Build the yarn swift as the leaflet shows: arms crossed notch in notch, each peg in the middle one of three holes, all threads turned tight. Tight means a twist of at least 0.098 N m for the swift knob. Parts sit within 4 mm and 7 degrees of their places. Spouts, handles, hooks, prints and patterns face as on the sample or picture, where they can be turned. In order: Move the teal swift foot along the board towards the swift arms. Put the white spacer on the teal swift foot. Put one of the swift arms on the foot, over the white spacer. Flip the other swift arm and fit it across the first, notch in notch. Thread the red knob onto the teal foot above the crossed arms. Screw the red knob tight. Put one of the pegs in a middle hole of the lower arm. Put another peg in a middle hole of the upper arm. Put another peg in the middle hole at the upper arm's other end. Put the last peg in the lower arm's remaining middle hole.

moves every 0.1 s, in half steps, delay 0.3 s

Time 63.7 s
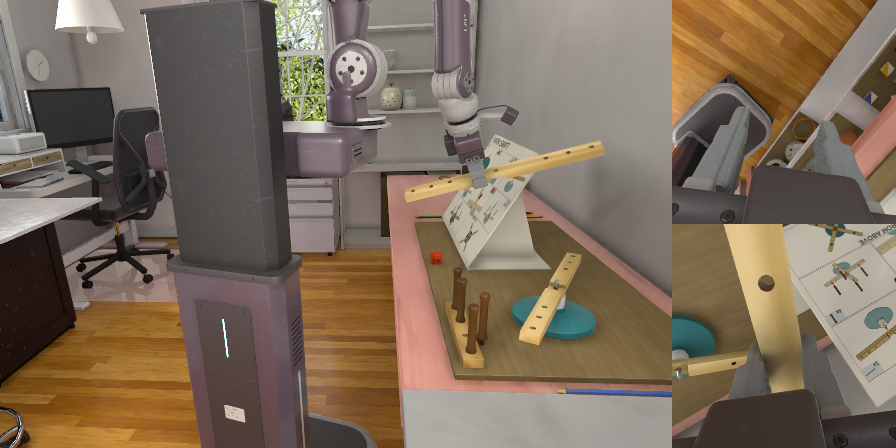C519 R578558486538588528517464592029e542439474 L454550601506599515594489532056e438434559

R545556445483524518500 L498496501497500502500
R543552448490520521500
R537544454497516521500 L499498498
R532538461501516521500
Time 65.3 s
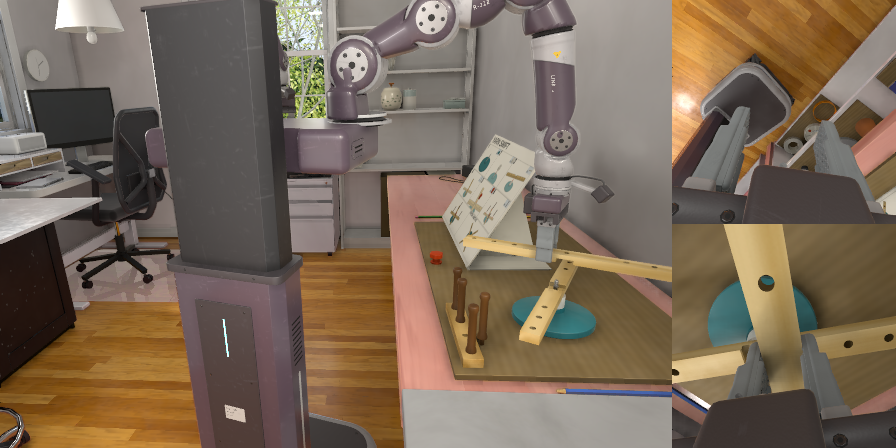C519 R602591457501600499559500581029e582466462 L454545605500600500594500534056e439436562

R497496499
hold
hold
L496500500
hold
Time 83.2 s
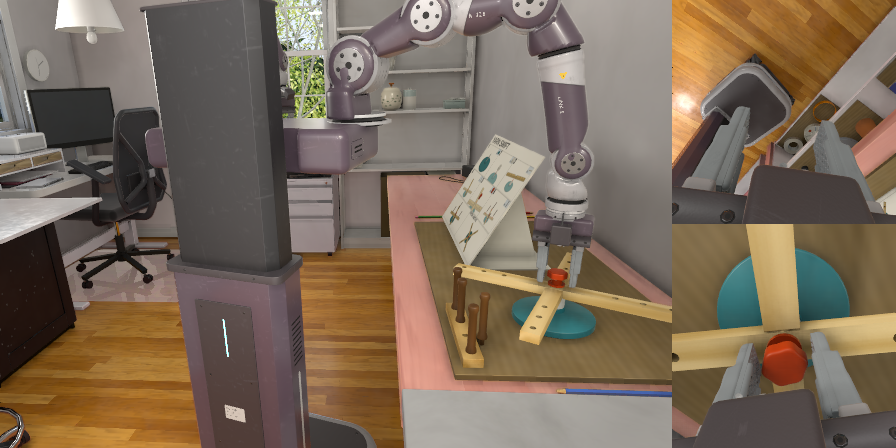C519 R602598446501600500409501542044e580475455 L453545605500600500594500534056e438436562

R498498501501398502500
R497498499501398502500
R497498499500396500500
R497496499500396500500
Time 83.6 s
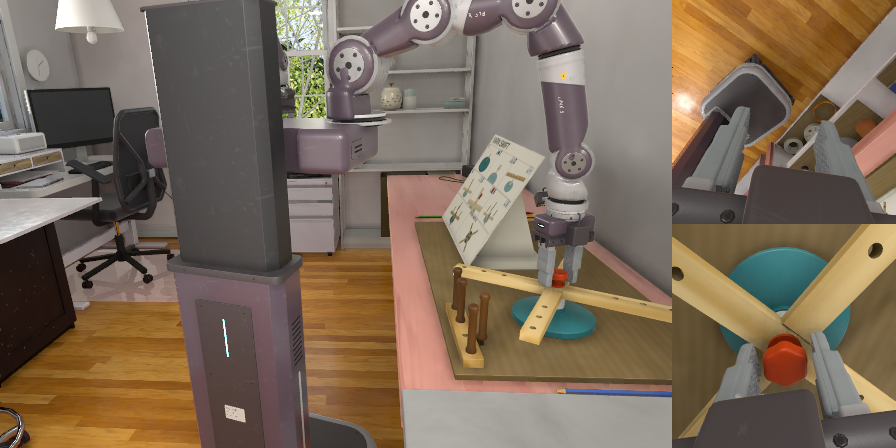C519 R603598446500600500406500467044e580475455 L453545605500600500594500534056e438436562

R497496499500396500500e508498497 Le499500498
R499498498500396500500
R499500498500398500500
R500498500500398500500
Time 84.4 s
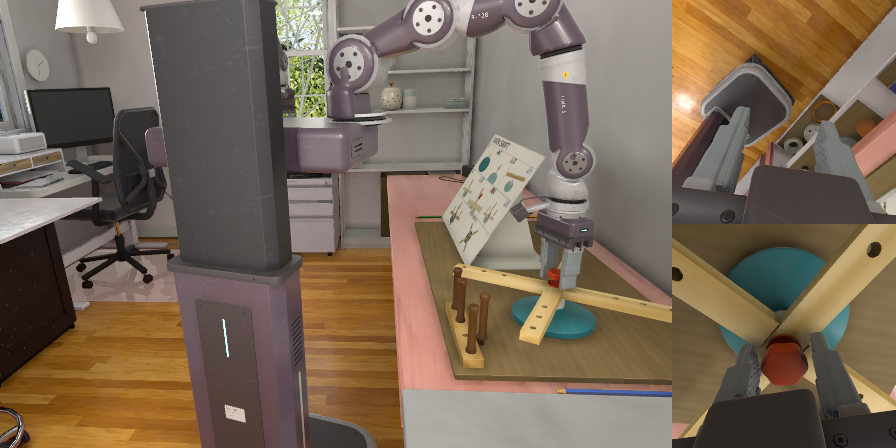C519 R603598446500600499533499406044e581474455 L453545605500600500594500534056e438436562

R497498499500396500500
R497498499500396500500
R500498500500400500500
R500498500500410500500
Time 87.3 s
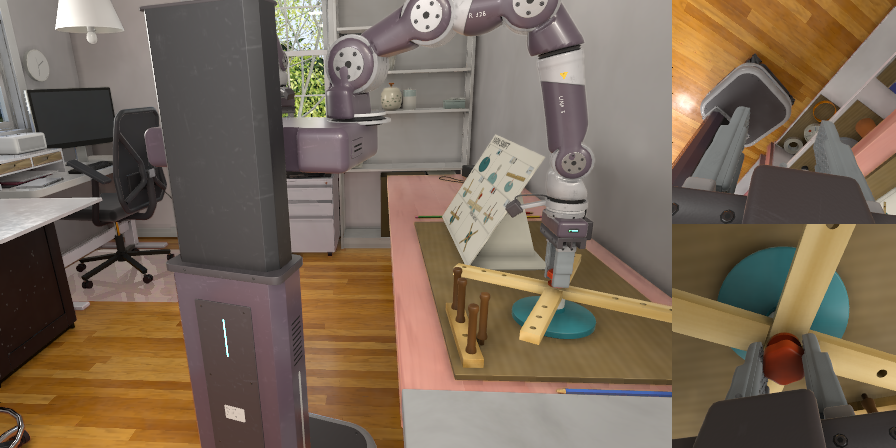C519 R602598446500600499480499402031e581475455 L453545605500600500594500534056e439436562

R502498499500602500500
R502498499502604499500
R500498500502604499500
R499498498500602500500
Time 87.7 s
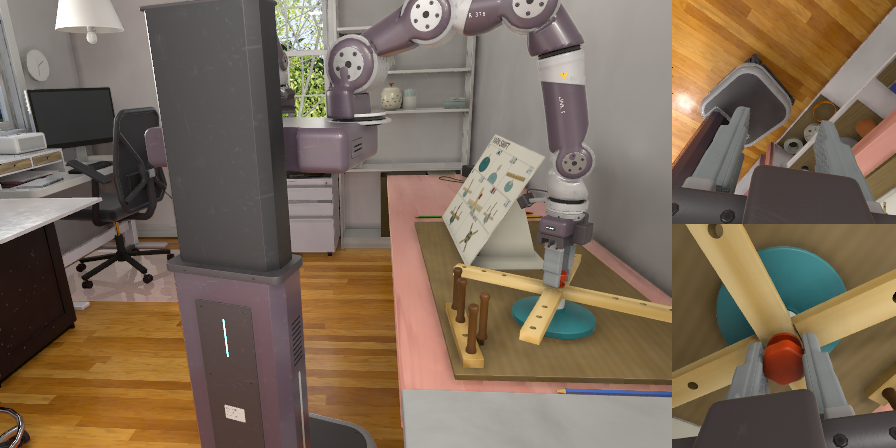C519 R602598446500600499422500438031e581475455 L453545605500600500594500534056e439436562

R499498498499604498500
R499498498499604498500
R499498498501604497500
R499498498499602498500
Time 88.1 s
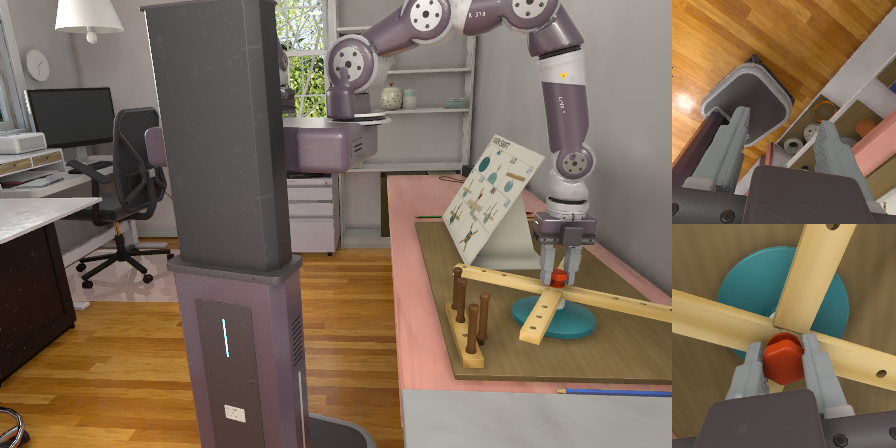C519 R603598446500600500402500520031e580475455 L453545605500600500594500534056e439436562

R499498498499602498500
R499498498499602498500e508498497 Le499500498
R499498498499594498500
R499498498499582498500
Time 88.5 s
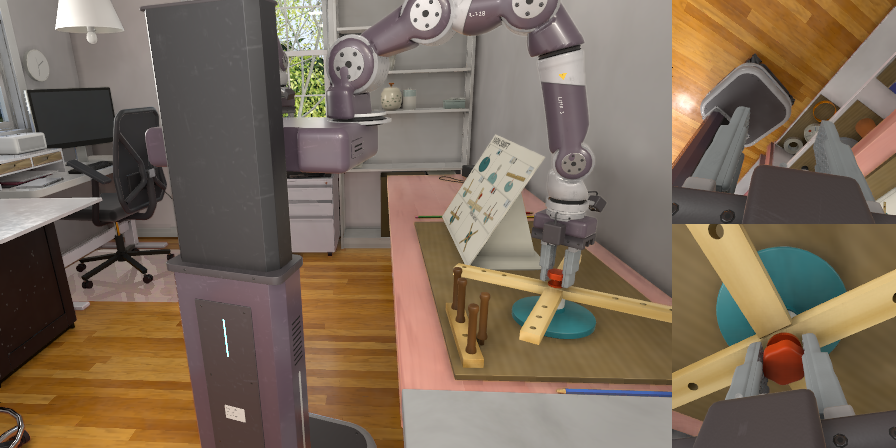C519 R603598446500600500446500584031e580475455 L453545605500600500594500534056e438436562

R499498498499558498500
R499498498499528498500
hold
hold
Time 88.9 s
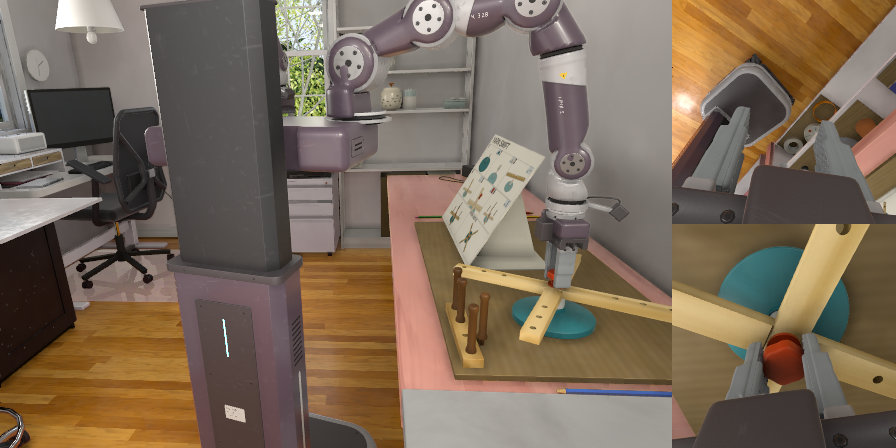C519 R603598446501600500509499600031e581474454 L453545605500600500594500534056e438436562

hold
hold
R499498498497500499513
hold
hold
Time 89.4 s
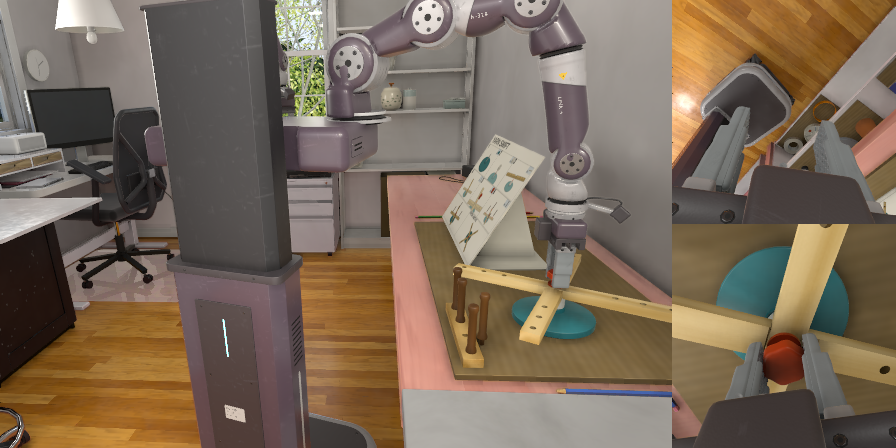C519 R603598446501600501516499599031e581474454 L453545605500600500594500534056e438436562

hold
R497498499500482500500
R497498499500454500500
R497498499500430500500
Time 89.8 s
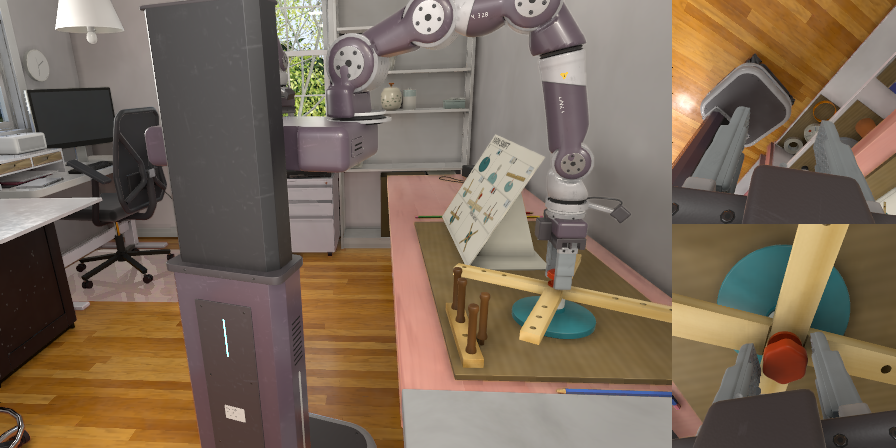C519 R603598446501600500516500599044e581474454 L453545605500600500594500534056e438436562

R498498501500410500500
R498498501500402500500
R497498499500400500500
R497496499500398500500
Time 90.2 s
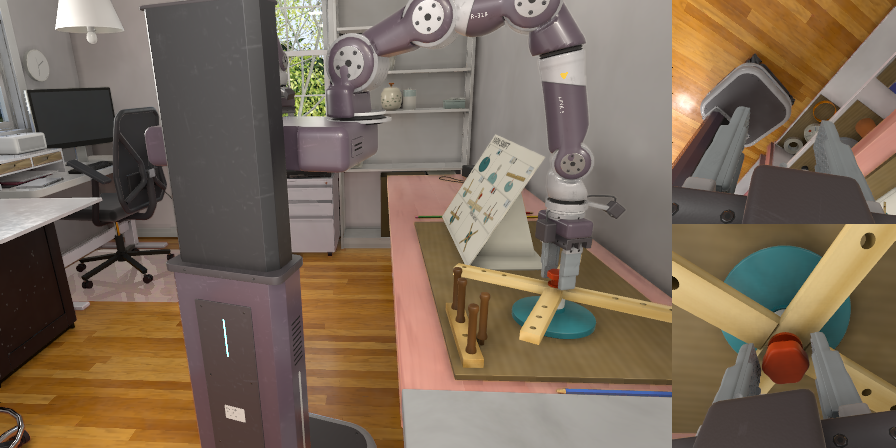C519 R603599446501600500476500597044e581474454 L453545605500600500594500534056e438436562

R499496498500398500500
R499498498500398500500
R497500499500398500500
R497498499500400500500
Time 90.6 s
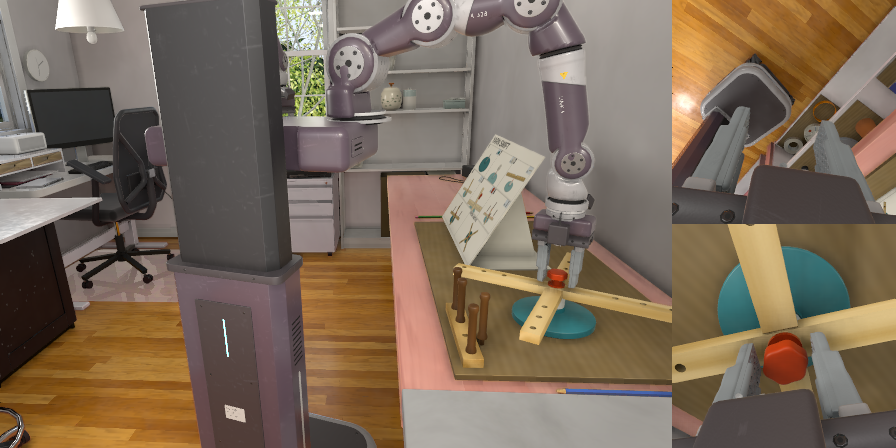C519 R603598446501600500416501554044e581474454 L453545605500600500594500534056e438436562

R498498501500400500500
R498498501500398500500
R497498499500398500500
R497498499500400500500
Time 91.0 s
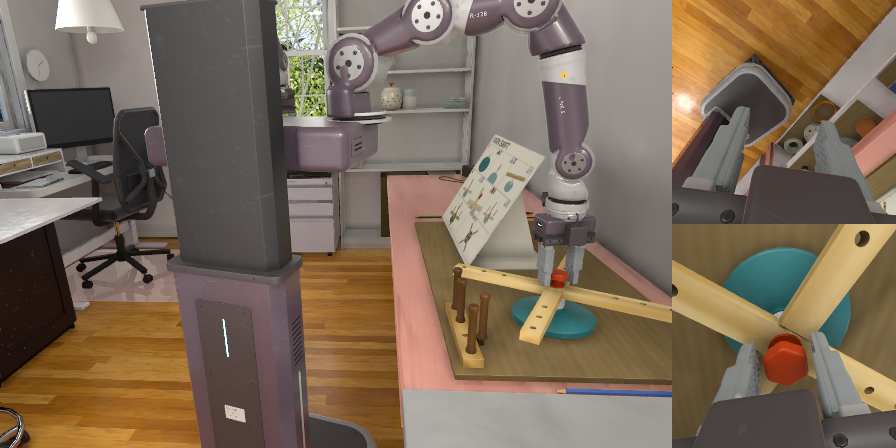C519 R603598446501600500402501480044e581475454 L453545605500600500594500534056e438436562

R497498499500400500500
R499496498500398500500
R499496498500398500500
R497498499500400500500
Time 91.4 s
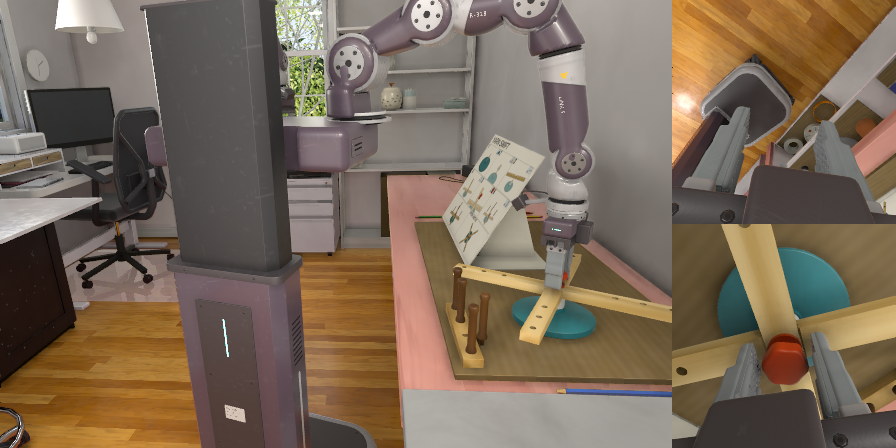C519 R603598446501600500444500417044e581475455 L453545605500600500594500534056e438436562

R498498501500398500500
R500498500500400500500
R497498499500400500500
R497498499500398500500
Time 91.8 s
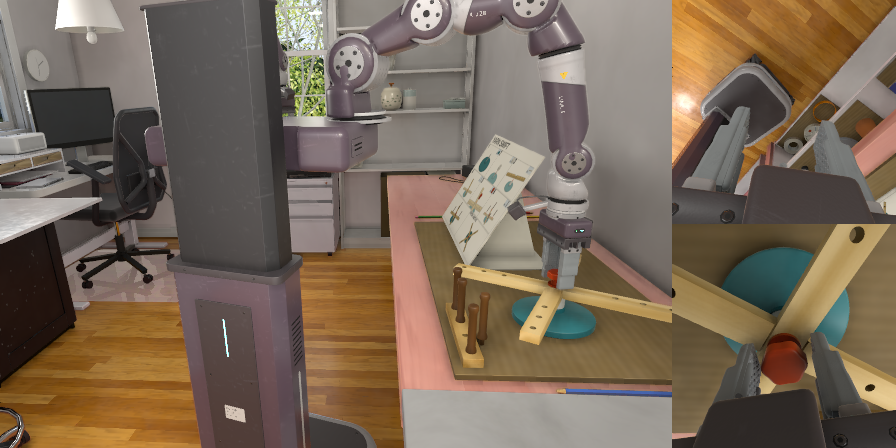C519 R603598446500600500517500402044e581475455 L453545605500600500594500534056e438436562

R497498499499398498500
R497498499499400498500
R497498499500400500500
R499498498500406500500
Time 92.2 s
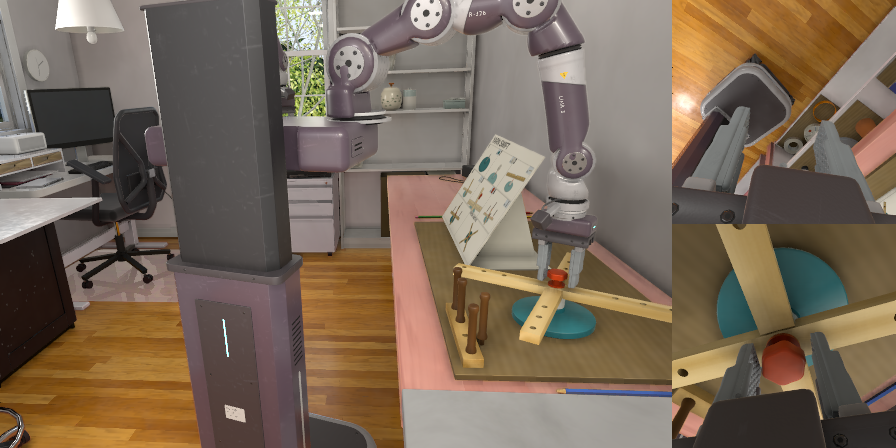C519 R603598446501600500581499441044e580475455 L453545605500600500594500534056e438436562

R497498499500418500500
R498498501500442500500
R500498500500474500500
hold
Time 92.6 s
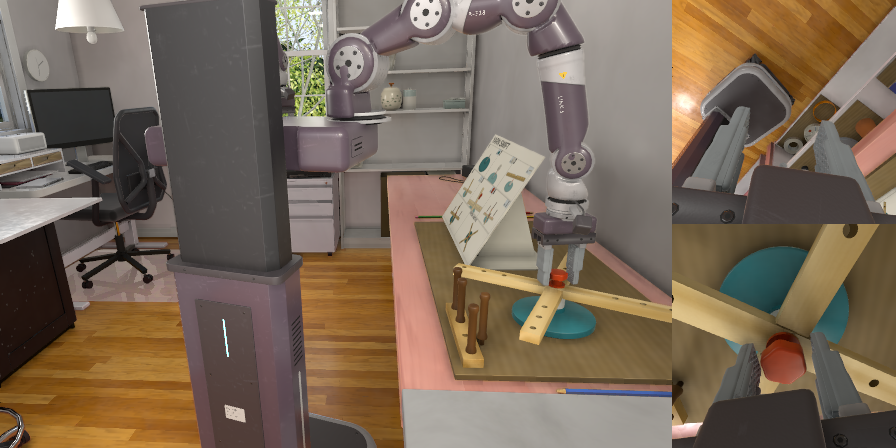C519 R603598446501600500600499510044e580475455 L453545605500600500594500534056e438436562

R497498499499500498500
hold
hold
R497496499500500500483
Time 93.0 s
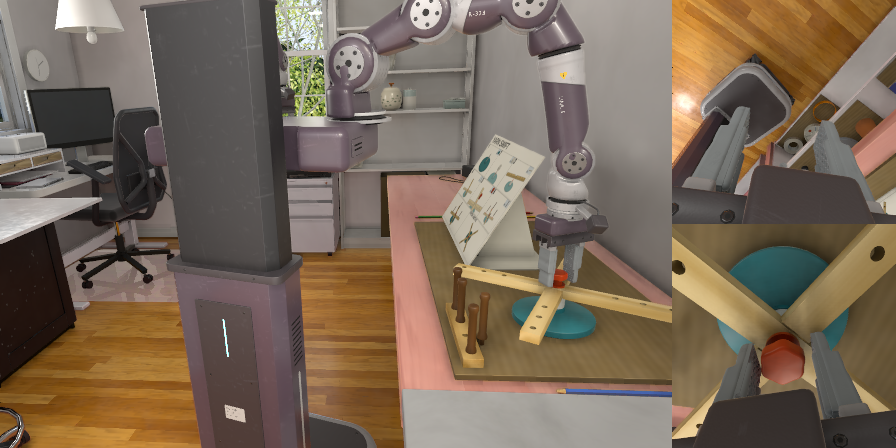C519 R603598446501600499596499528044e580475455 L453545605500600500594500534056e438436562

hold
hold
R500498500
R500498500500516500500
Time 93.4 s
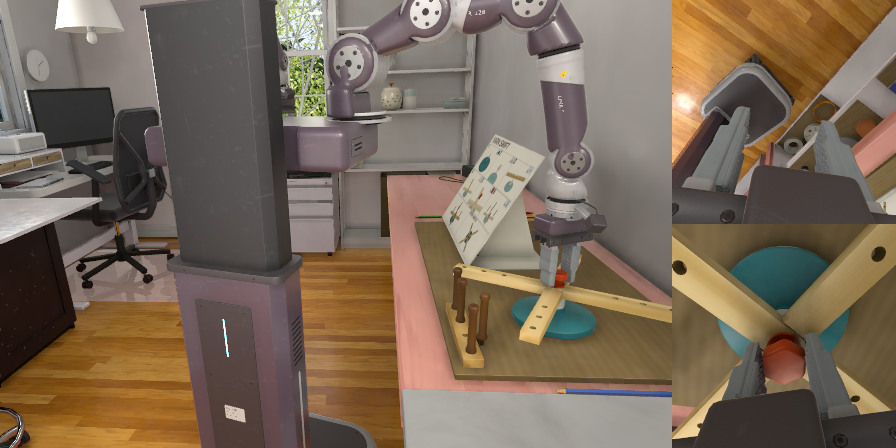C519 R603598446501600499596499529032e580474455 L453545605500600500594500534056e438436562

R500498500500544500494
R500498500500572500500
R500498500500590500500
R500498500500600500500
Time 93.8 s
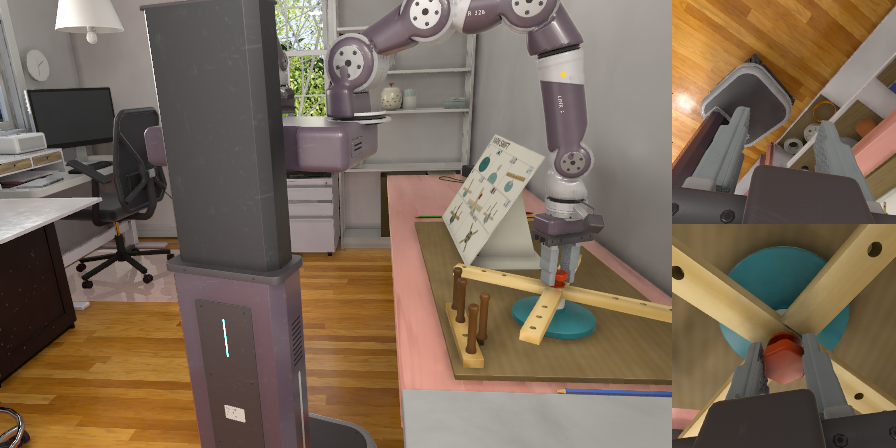C519 R603598446501600499597499524032e580474455 L453545605500600500594500534056e438436562

R500498500500602500500
R500498500500602500500
R500498500500602500500
R500498500500602500500
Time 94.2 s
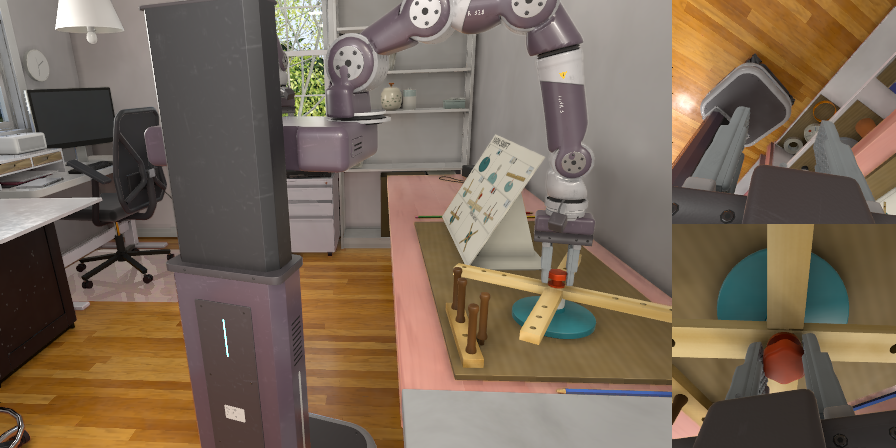C519 R603598446501600499588499453031e580475455 L453545605500600500594500534056e438436562

R500498500502602499500
R500498500500604500500
R500498500500602500500
R500498500499602498500
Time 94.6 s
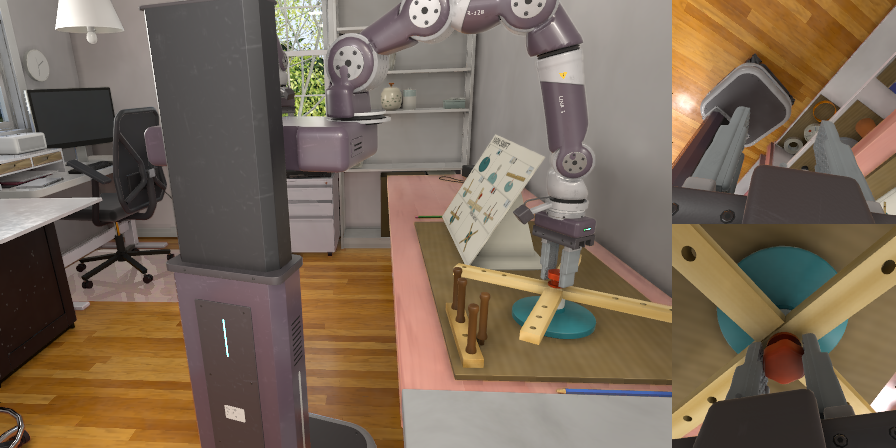C519 R602598446500600499531499405031e580475455 L453545605500600500594500534056e438436562

R500498500499602498500
R500498500500602500500
R500498500500602500500
R499498498499600498500
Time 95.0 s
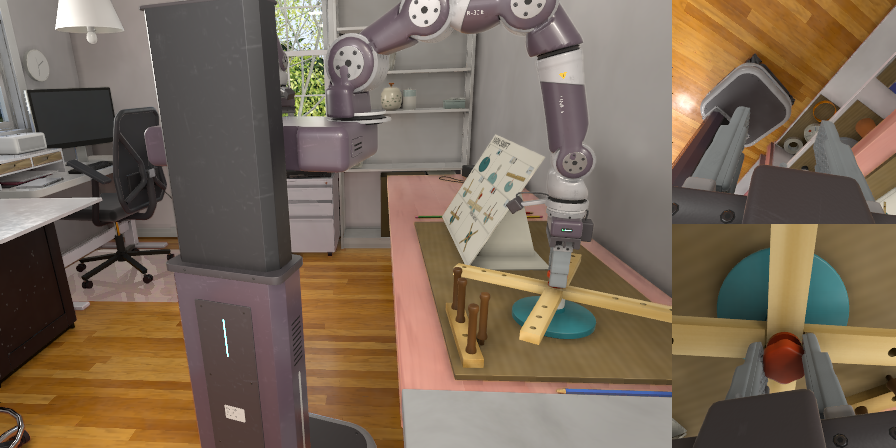C519 R602598446500600500456499410031e580475455 L453545605500600500594500534056e438436562

R499500498499602498500
R500500500500602500500
R500500500500600500500
R499500498499602498500
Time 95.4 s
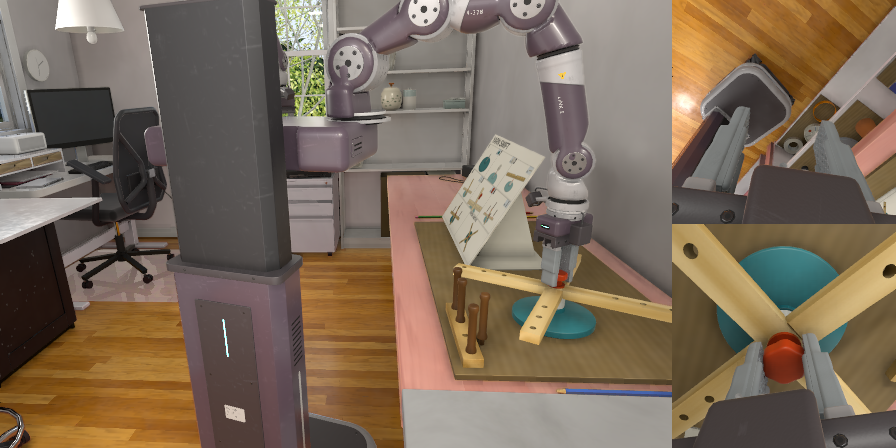C519 R602598446500600500406500466031e580475455 L453545605500600500594500534056e438436562

R499500498499602498500
R499500498500602500500
R499500498500600500500
R499500498499600498500
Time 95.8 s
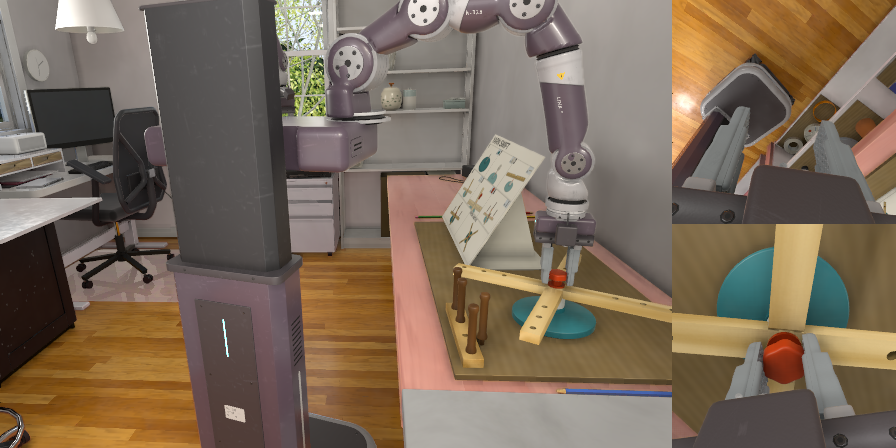C519 R603598446501600500409500542031e580475455 L453545605500600500594500534056e438436562

R499500498500600500500
R499500498500594500500
R499500498500582500500
R499500498500558500500
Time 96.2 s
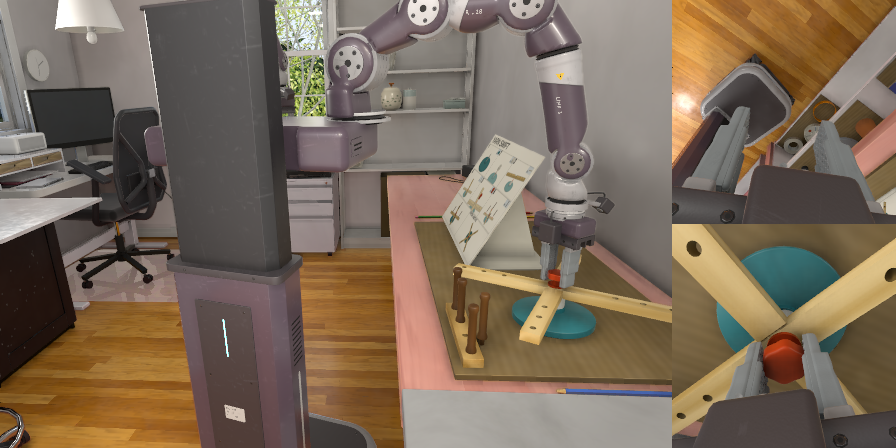C519 R603598446501600501463500593031e579475455 L453545605500600500594500534056e438436562

R499500498500526500500
hold
hold
R500500500500500500513
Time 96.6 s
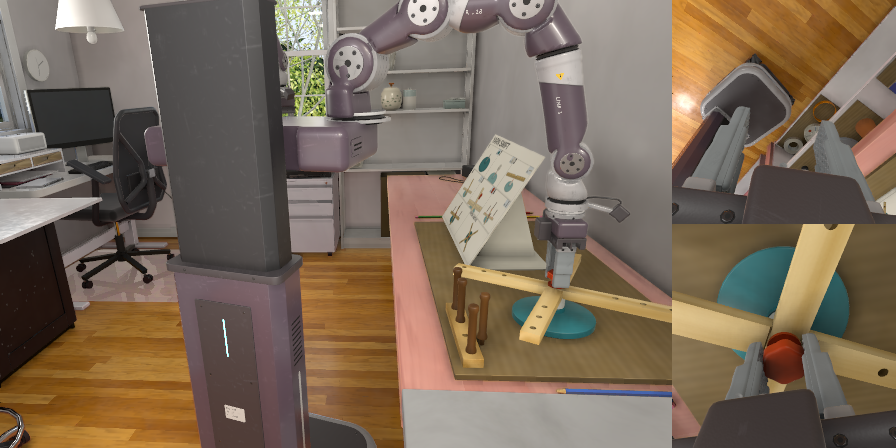C519 R603598446501600500515500599031e579475455 L453545605500600500594500534056e438436562

hold
hold
hold
R496496500500494500500
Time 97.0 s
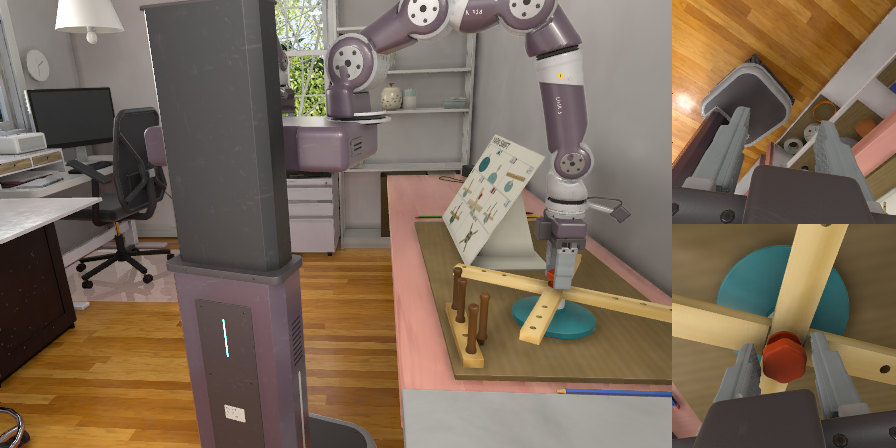C519 R603599446501600500516500599044e579475455 L453545605500600500594500534056e438436562

R497496499500468500500
R497498499500438500500
R497498499500414500500
R497498499499398498500
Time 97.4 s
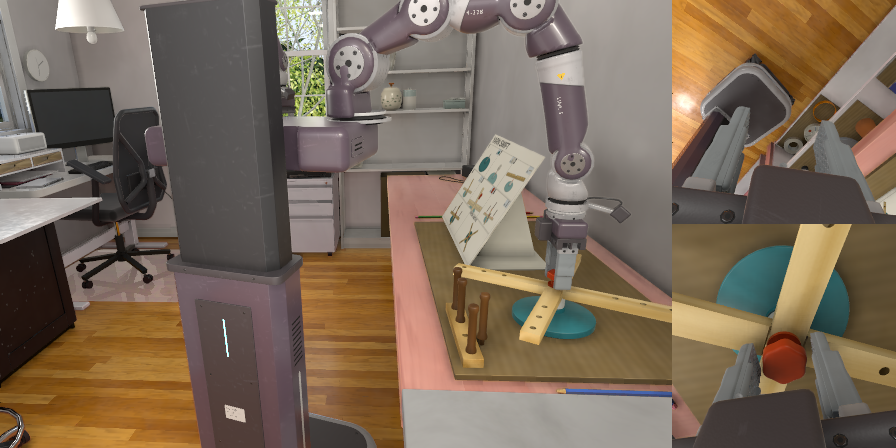C519 R603598446501600500511500599044e580475455 L453545605500600500594500534056e438436562

R497498499499392498500e506498498 Le499500498
R497498499500394500500
R500498500501394502500
R500498500500392500500
